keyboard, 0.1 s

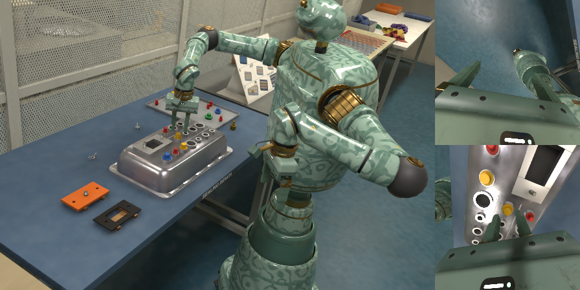R -32 703 1364, 0 100 0, -100 0 -1, 32. L 239 628 928, 0 100 0, -22 0 98, 110. Base. Camera 839, 7 48 87, 99 -15 0

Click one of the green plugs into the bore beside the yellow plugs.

R> d6 r3 w21
